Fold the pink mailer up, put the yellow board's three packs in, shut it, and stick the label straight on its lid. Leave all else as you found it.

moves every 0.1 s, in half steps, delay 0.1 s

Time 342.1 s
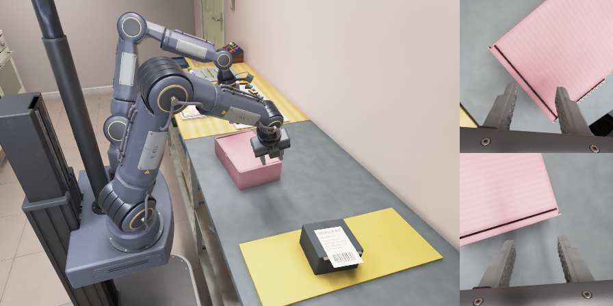C534 R537643452520590539595473514044e467553391 L504635511518597486470492405040e420553516

R570492389489520470500 L509474474507434517500
R564488385489520470500 L507476475506436516500
R558484382489518470500 L507480478505444514500
R549484384490516471500 L505484482503458513500
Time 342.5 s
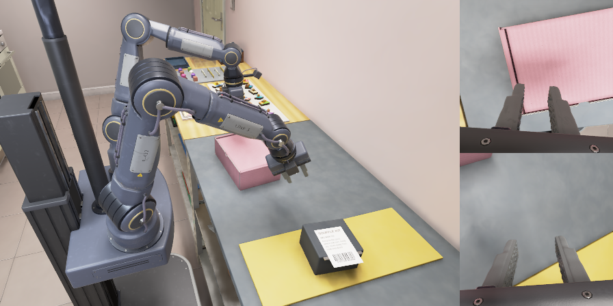C534 R553641428545585528588453503041e464552385 L507630505508600498519496402026e426552510

R541482378489514470500 L502490490502474506500
R533480377489512470500 L497496497501492501500
R522478377491510468500
R513480379491508468500
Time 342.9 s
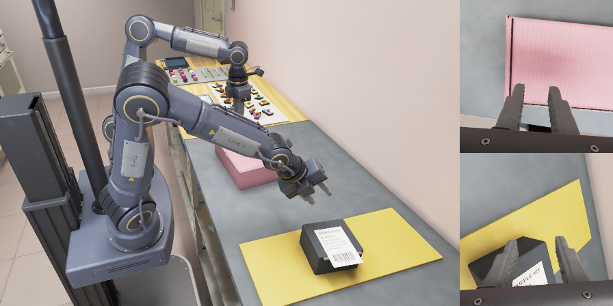C534 R562638402565574516576435498041e460551378 L507628503503600501539500408026e429553507

R504486417493506477500
R497492454495502488500
R496496474498500494500
R493496474498500494500
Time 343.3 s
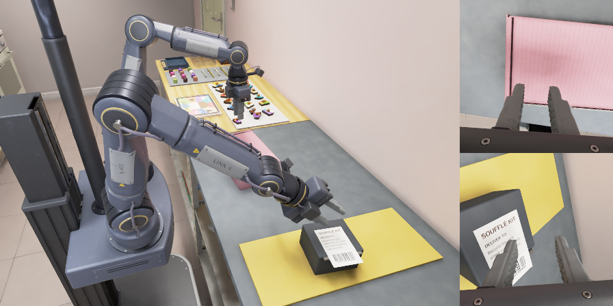C534 R564635383577563510563423500041e455552370 L507628503503600501539500408026e429553507

R492496475499500493500
R493496477499500493500
R496496474498500494500
R494496476498500494500
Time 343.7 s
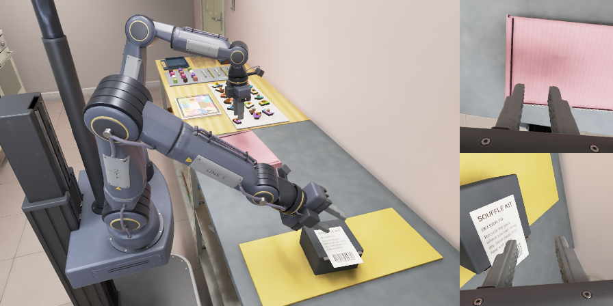C534 R563634377580559509560420500041e453553365 L507628503503600501539500408026e429553507

R493496474499500493500
R492496475499500493500
R489498478499498496500e487508477
R487496482499498496500e486508475
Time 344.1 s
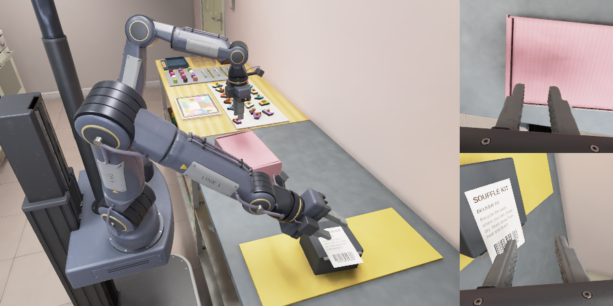C534 R562634372583556508556417502041e451554361 L507628503503600501539500408026e429553507

R484498479500498494500e484506479
R484498479499498493500e485504484
R484498482499498493500e487504488
R484496482499498496500e486502491
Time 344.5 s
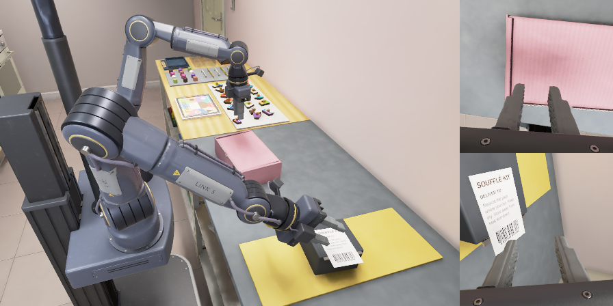C534 R560633368585552509552415503041e448555357 L507628503503600501539500408026e429553507

R487498482499496496500e489500497
R486498481500496494500e492500499
R485498484500498494500
R484498482499498496500
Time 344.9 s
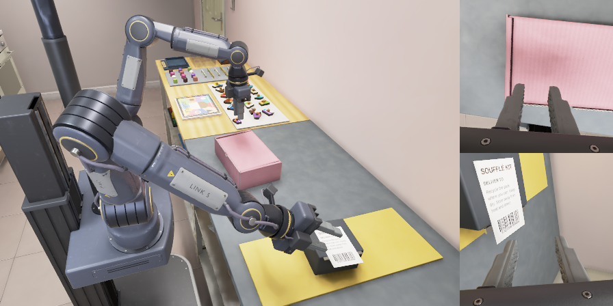C534 R557633364586549511549413505041e445555356 L507628503503600501539500408026e429553507

R488498487499498496500
R492498494
R496498498
hold
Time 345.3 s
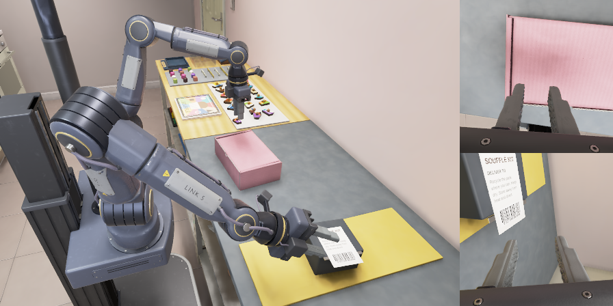C534 R555633361588547511546412505041e444554357 L507628503503600501539500408026e429553507

hold
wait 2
R496496501 L497500503
hold
hold
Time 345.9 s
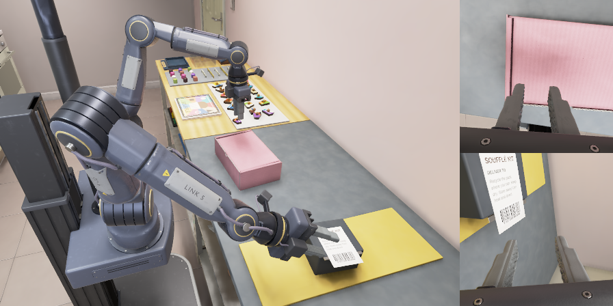C534 R555633361588547511546412505041e444554358 L507628503503600501539500408026e429553507

hold
R500510503502498487489
R500524503503498476500
R499532499503502473500
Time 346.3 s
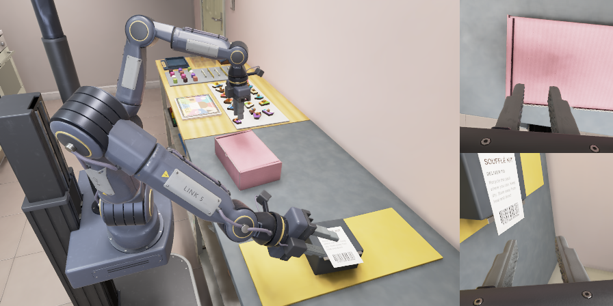C534 R555634361589543512543410505041e445555355 L507628503503600501539500408026e429553507

R497532497502502472500
R499542499504500462500
R501554499506500455500e565622386
R520552501504502462500e573618417
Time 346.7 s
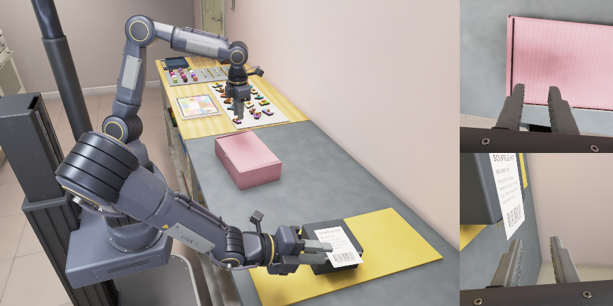C534 R555642361597521513521402502030e452569337 L507628503503600501539500408026e429553507

R538542507503500473500e567600449
R542524508501500486500e548566476
R535506506e527530495
R522496504e514510501
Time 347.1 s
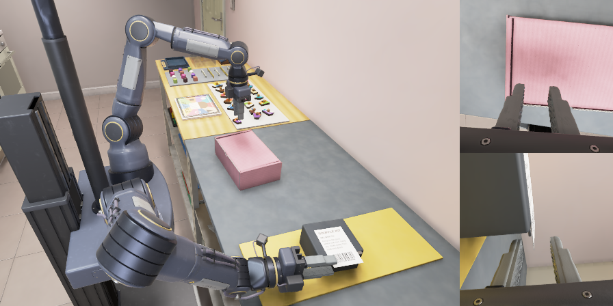C534 R562652361599500512500400500030e466590325 L508628503503600501539500408026e429553507

R511496503500500500469
R504496502
hold
hold
